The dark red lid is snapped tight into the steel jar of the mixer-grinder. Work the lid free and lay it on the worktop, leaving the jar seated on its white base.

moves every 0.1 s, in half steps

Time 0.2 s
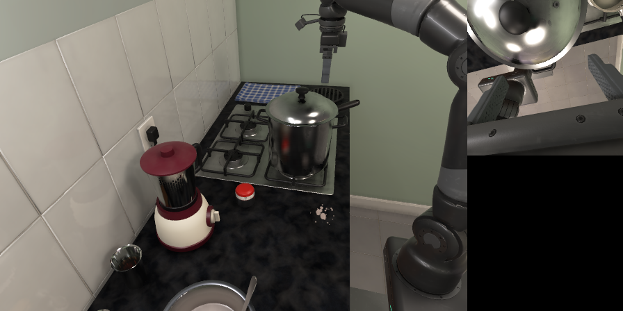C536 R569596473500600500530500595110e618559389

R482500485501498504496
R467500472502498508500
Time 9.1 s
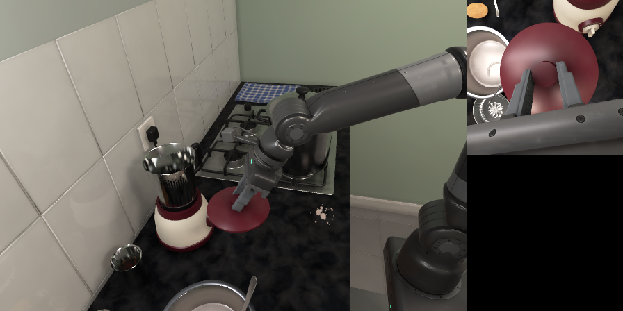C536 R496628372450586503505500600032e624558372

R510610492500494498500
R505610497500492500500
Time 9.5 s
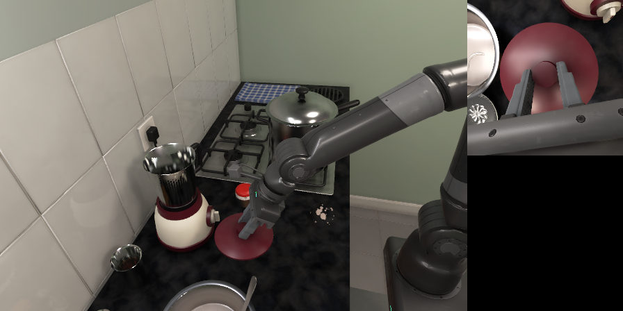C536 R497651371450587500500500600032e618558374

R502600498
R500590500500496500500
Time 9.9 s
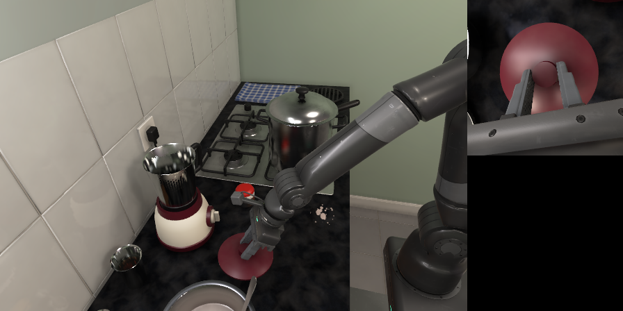C536 R497670371450587499497500600032e608560378

R502552500
R500542500
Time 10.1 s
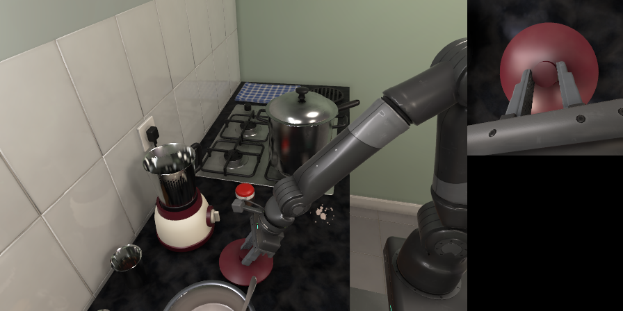C536 R497674371450587499497500600032e604561379

R500528500
R500520500
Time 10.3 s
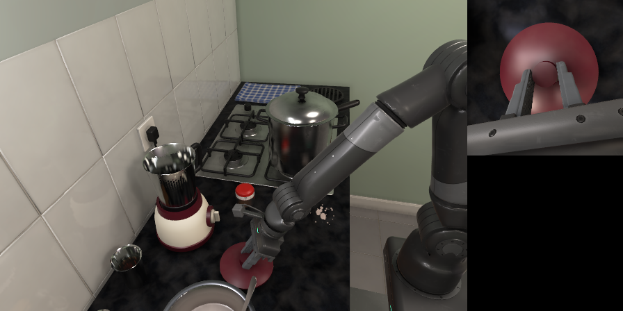C536 R497679371450587499497500600032e601561380

hold
hold
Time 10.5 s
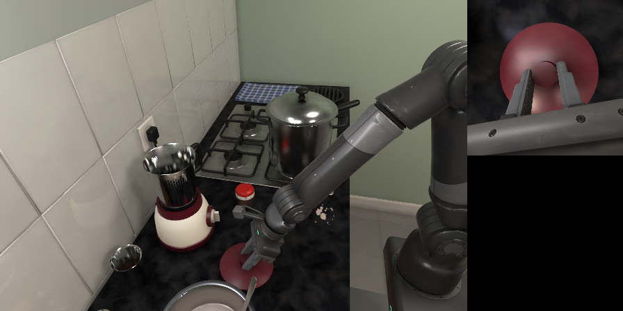C536 R497679371450586499497499600032e601561379

hold
R500502500498500498504
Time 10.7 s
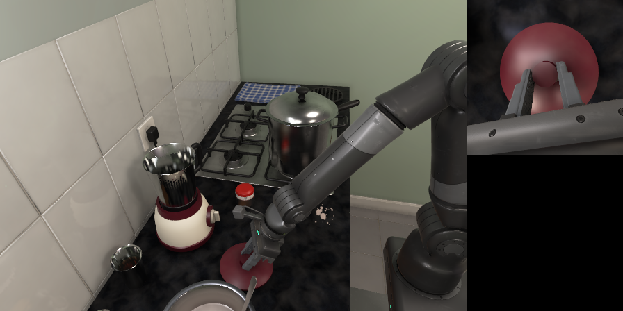C536 R497679371450586499497499600032e601561379

R500498500498500498513
hold
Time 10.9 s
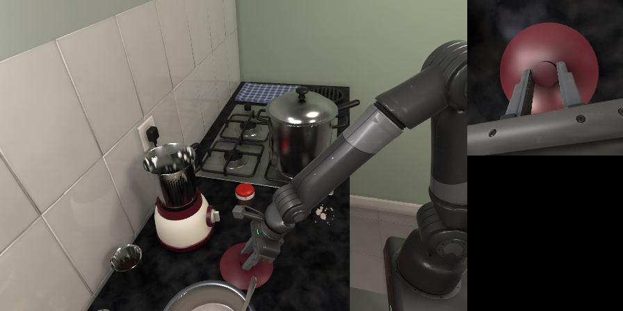C536 R497679371450587499497499600032e601561379

hold
R500498500
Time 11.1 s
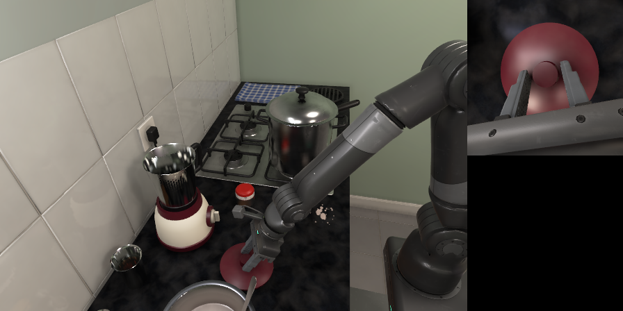C536 R497679371450587499497500600042e601561380

R500496500500500500512
R502486500
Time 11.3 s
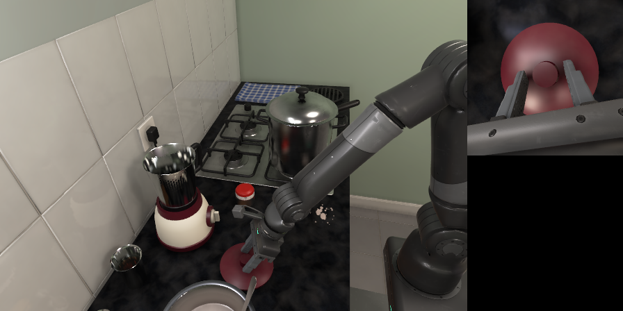C536 R497679371450587499497500600054e601561380

R502472500500500500519
R506454501
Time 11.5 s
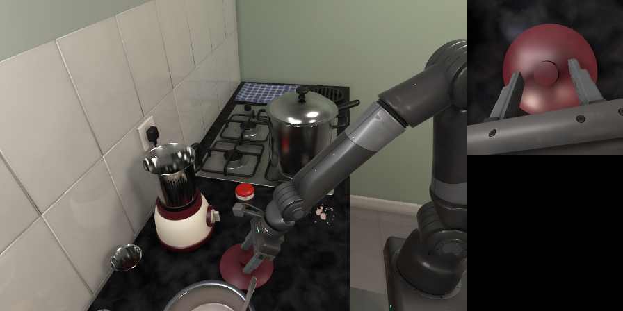C536 R498677371450587499497500600066e603561379

R508440500500500500525
R516422500
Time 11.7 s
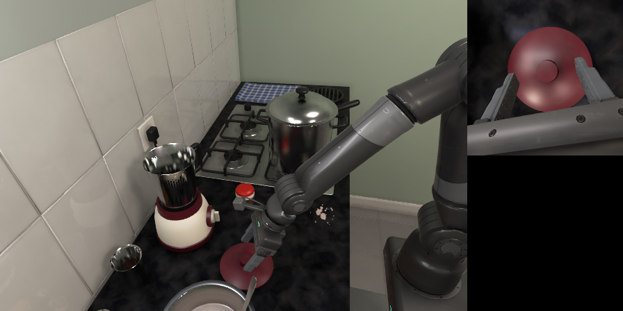C536 R498673371450587499497500600078e608560378

R523412501500500500523
R524414499
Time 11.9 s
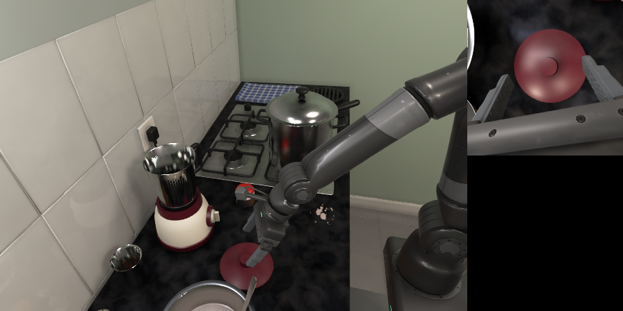C536 R500664371450587499497500600095e615559375

R522424499500500500510
R518442500
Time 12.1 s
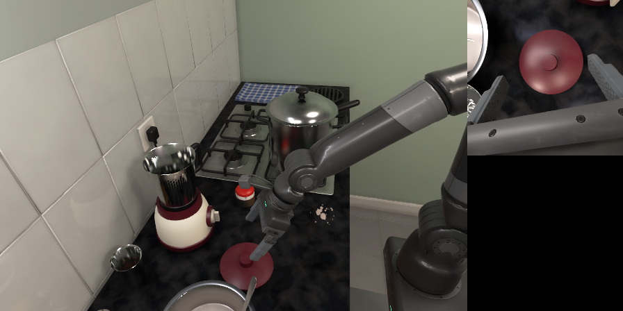C536 R503654371450587499497500600110e622558372

R515458501
R506480501
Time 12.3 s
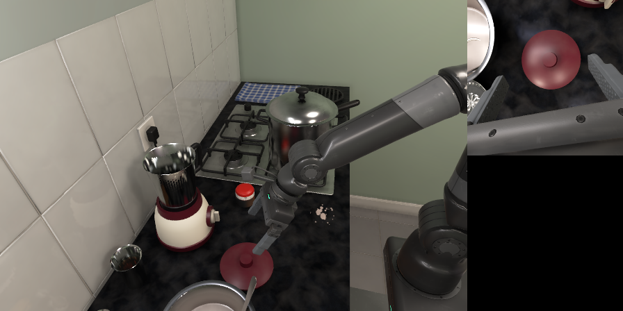C536 R504649371450587499497500600110e626558371

hold
R500500500
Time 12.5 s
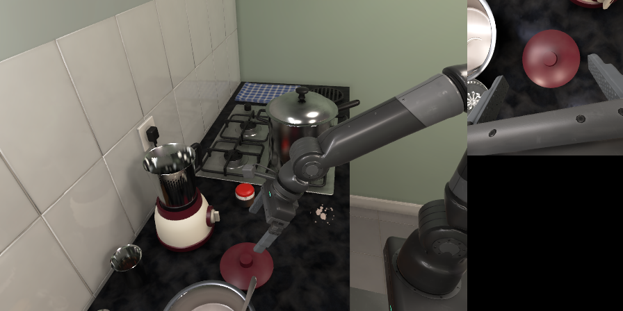C536 R505649371450587499497500600110e626558370

hold
hold
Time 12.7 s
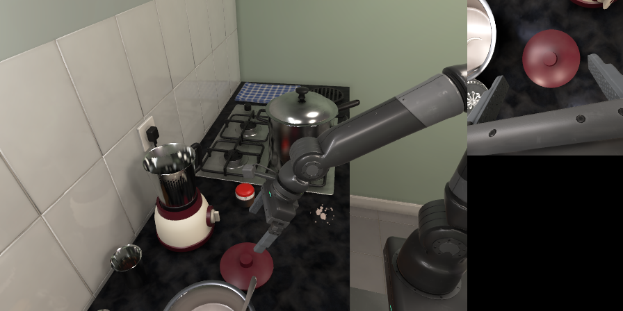C536 R505649371450587499497500600110e627558370

hold
hold
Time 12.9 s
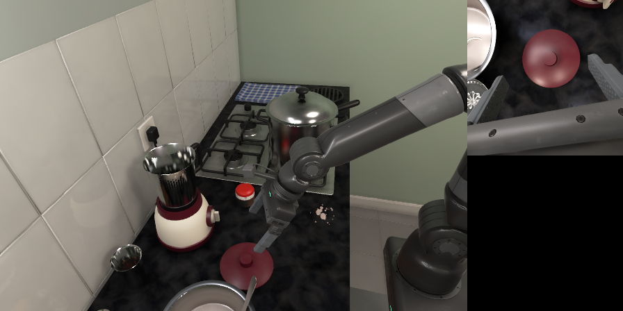C536 R505649371450587499497500600110e627558370

hold
hold
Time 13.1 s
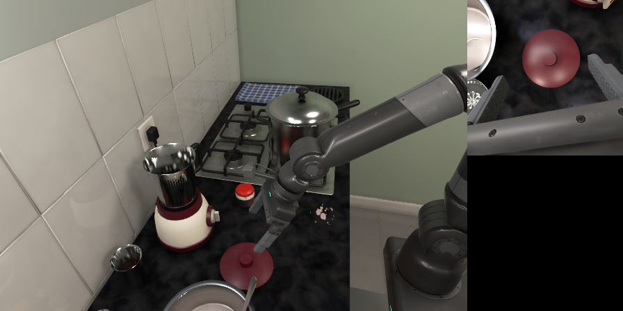C536 R505649371450587499497500600110e627558370

done
